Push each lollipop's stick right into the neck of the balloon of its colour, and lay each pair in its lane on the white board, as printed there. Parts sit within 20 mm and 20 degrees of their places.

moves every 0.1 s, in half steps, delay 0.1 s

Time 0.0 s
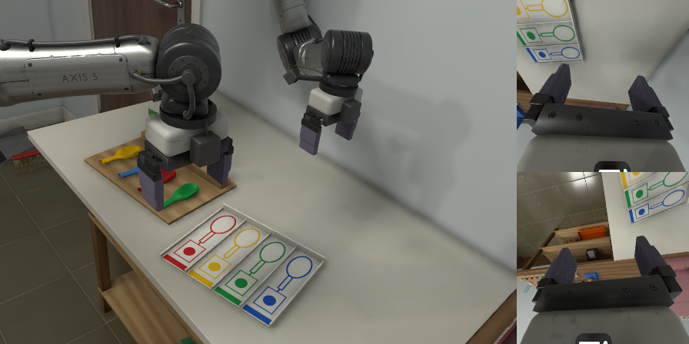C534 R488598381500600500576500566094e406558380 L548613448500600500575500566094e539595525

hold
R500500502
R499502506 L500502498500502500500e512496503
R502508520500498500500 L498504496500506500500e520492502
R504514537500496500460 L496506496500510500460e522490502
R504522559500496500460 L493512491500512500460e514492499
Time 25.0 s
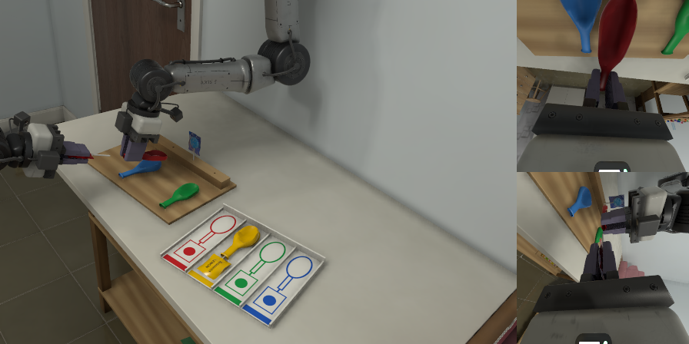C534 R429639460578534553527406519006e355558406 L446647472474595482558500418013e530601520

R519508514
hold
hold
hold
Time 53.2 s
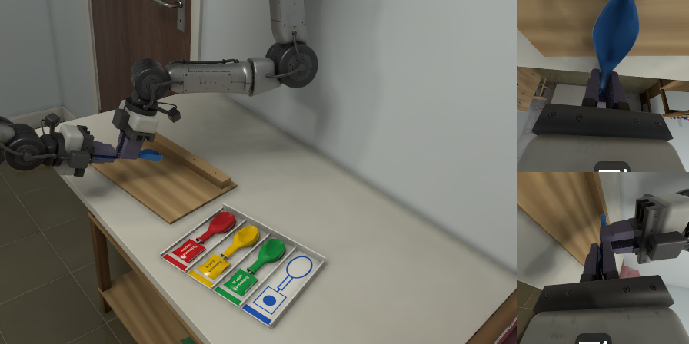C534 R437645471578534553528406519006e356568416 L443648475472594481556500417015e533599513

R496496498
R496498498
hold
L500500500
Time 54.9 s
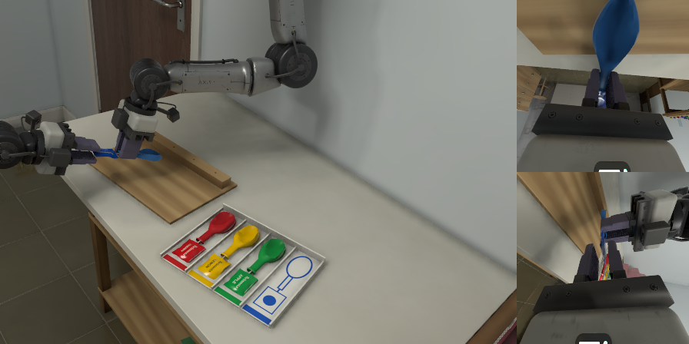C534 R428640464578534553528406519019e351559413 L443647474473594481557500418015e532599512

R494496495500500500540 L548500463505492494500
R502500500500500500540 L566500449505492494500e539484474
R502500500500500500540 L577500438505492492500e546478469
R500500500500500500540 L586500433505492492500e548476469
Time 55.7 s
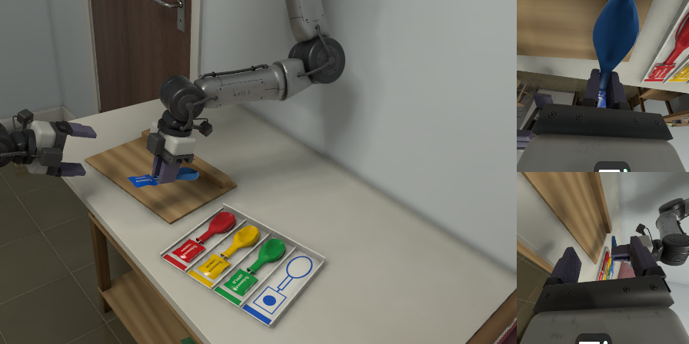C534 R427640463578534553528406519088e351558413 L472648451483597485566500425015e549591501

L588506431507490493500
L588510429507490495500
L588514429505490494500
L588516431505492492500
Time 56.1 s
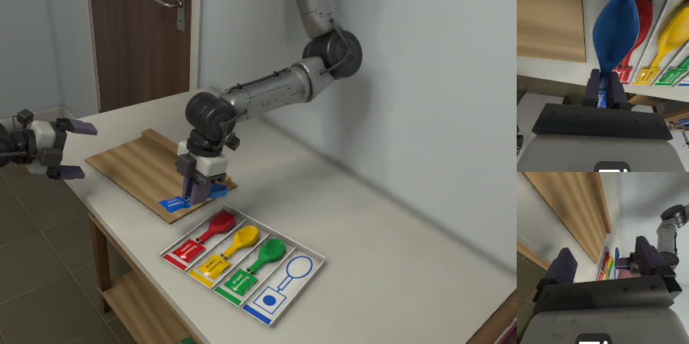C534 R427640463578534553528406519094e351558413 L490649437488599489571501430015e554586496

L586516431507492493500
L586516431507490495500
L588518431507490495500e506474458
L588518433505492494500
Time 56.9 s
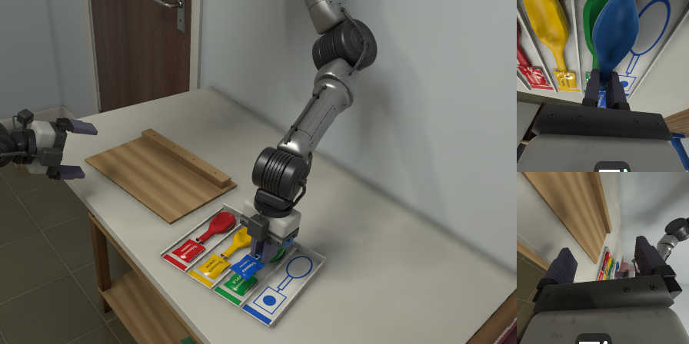C534 R427640463578534553528406519094e351558413 L525657409497600497580501439015e553577479

L537510472505494494500
L520508486
L509504493502498498500
hold
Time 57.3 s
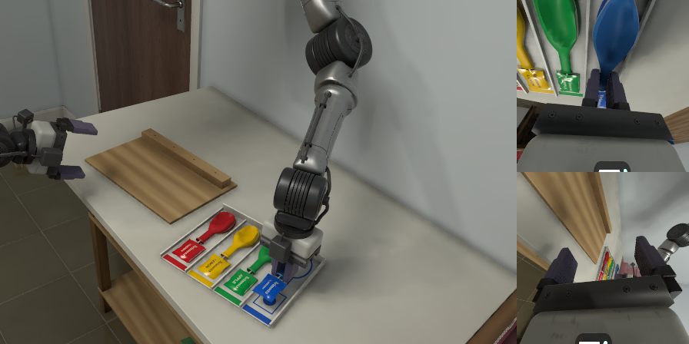C534 R427640463578534553528406519094e351558413 L531658404500600500582500442015e550576474

hold
hold
L500504500
L500510500
L498522500
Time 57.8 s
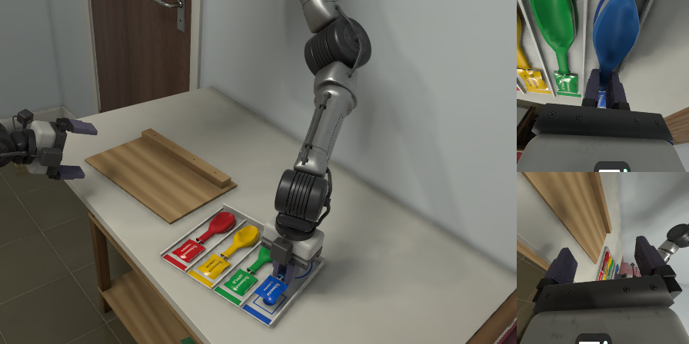C534 R427640463578534553528406519094e351558413 L532659403500600500582500443015e549576474

L498532500
L500530502
L500522502500500500515
R500500500
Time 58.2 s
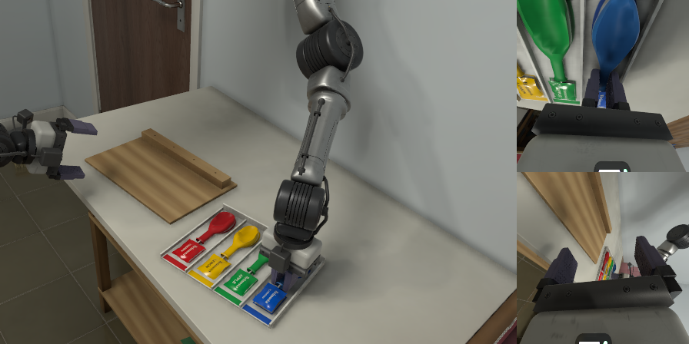C534 R427640463578534553528406519094e351558413 L531664403500600500582500443015e545577473

hold
hold
hold
hold
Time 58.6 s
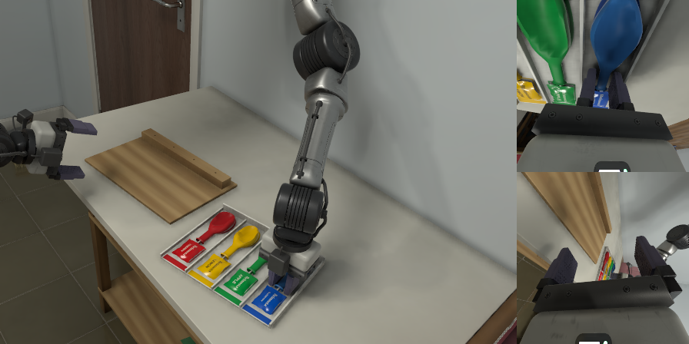C534 R427640463578534553528406519094e351558413 L531666404500600500582500443028e544577472

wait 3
L500490500
L500478500
L502452500
L502428500500500500540e555480514
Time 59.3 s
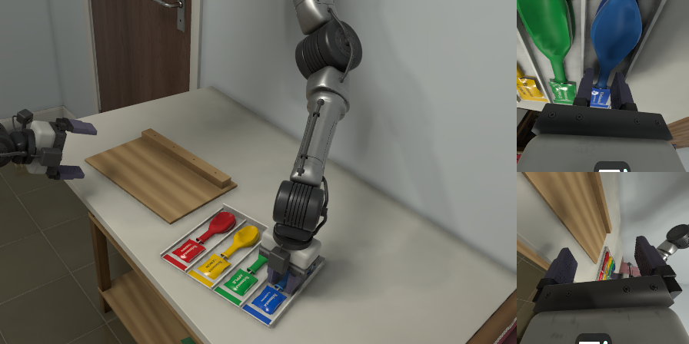C534 R427640463578534553528406519094e351558413 L531663404500600500582500443030e548576474

L500414500500500500540e559474512
L500416500500500500540e549474509
L498436500500500500540
L498458500500500500540
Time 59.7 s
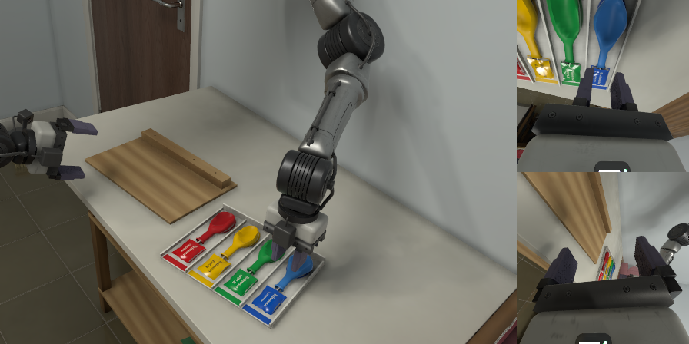C534 R427640463578534553528406519094e351558413 L532646404500600500582500443039e558571476

L500480500500500500540
L500492500500500502540
L500500500502500502532
hold
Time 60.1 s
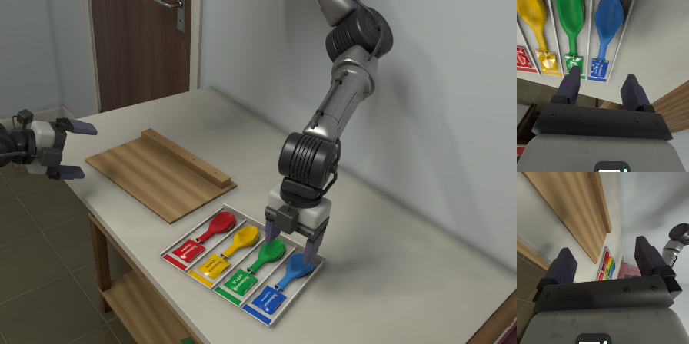C534 R427640463578534553528406519094e351558413 L532642404500600499582500443071e560570476

hold
hold
hold
hold
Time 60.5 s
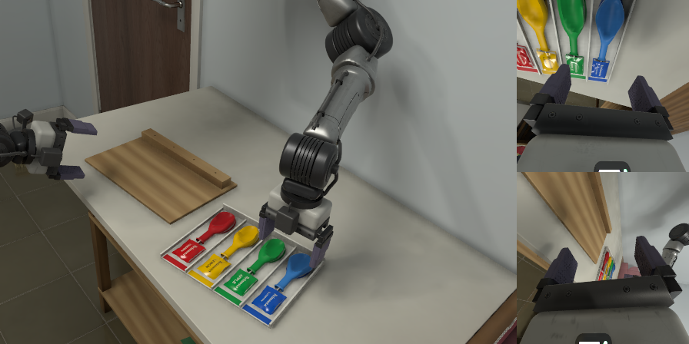C534 R427640463578534553528406519094e351558413 L532642404499600500582501443094e559570476

hold
hold
hold
hold
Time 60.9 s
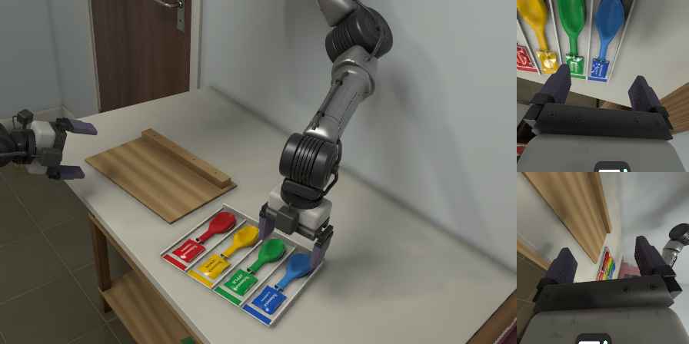C534 R427640463578534553528406519094e351558413 L532642404499600500582501443094e559570476

hold
hold
hold
hold
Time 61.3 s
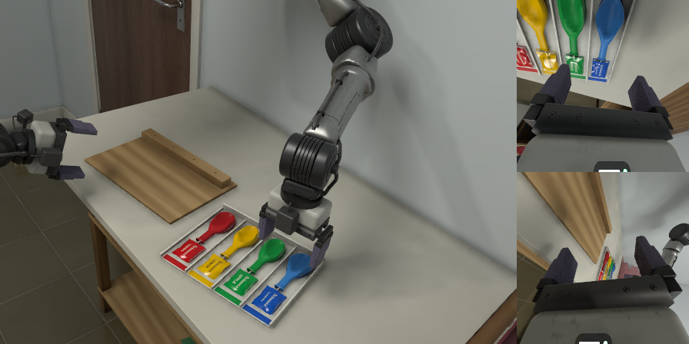C534 R427640463578534553528406519094e351558413 L531642404499600500582501443094e559570476

done
